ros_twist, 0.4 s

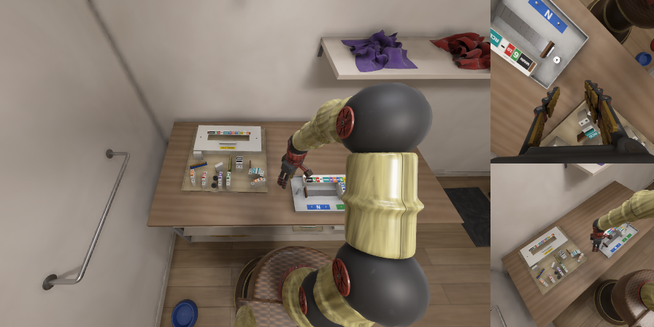R 497 30 940, 0 -2 -100, -74 67 -1, 56. Base. Camera 47 198 1759, 54 4 -84, 8 -100 0

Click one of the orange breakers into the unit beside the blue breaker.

twist: {linear: {x: 0.001, y: 0.251, z: -0.012}, angular: {x: 0.00, y: 0.01, z: -0.75}}
gripper: {position: 0.056}
cmd_vel: {linear: {x: 0.000, y: 0.000}, angular: {z: 0.000}}
